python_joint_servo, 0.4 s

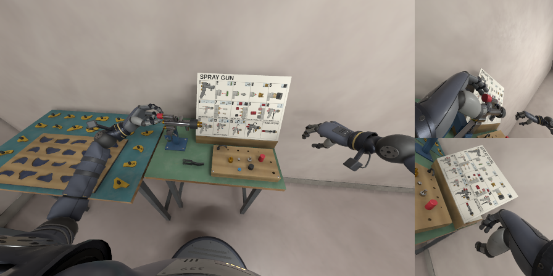R joints 52 85 -62 111 85 -24 -18, 545 -362 973, 41 1 -91, 72 61 34, 30, tips 15 24 125, 24 69 126, 6 69 125, -10 40 66, -22 39 59. L joints 9 38 3 93 136 -52 -12, 531 254 1050, 3 -100 1, -92 -3 -40, 24, tips 16 -27 124, 23 -66 125, 7 -67 126, -10 -41 64, -22 -39 58. Torso joints 684. Base. Camera 128 10 1394, 67 8 -74, 12 -99 0
right.servo_j([0.912, 1.484, -1.081, 1.932, 1.485, -0.416, -0.317])
right.gripper.move(0.030)
right.move_thumb(0.015, 0.024, 0.125)
right.move_index(0.024, 0.069, 0.126)
right.move_middle(0.006, 0.069, 0.125)
right.move_ring(-0.010, 0.040, 0.066)
right.move_little(-0.022, 0.039, 0.059)
left.servo_j([0.163, 0.670, 0.057, 1.631, 2.371, -0.913, -0.204])
left.gripper.move(0.024)
left.move_thumb(0.016, -0.027, 0.124)
left.move_index(0.023, -0.066, 0.125)
left.move_middle(0.007, -0.067, 0.126)
left.move_ring(-0.010, -0.041, 0.064)
left.move_little(-0.022, -0.039, 0.058)
torso.move(0.684)
base.move(0.000, 0.000, 0.000)

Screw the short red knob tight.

right.servo_j([0.912, 1.484, -1.081, 1.932, 1.486, -0.416, -0.318])
right.move_index(0.023, 0.070, 0.126)
right.move_little(-0.021, 0.039, 0.060)
left.servo_j([0.338, 1.213, -0.383, 1.797, 2.294, -0.693, 0.868])
left.gripper.move(0.001)
left.move_thumb(0.015, -0.036, 0.125)
left.move_index(0.024, -0.057, 0.126)
left.move_middle(0.007, -0.057, 0.126)
left.move_ring(-0.010, -0.040, 0.066)
left.move_little(-0.021, -0.039, 0.059)
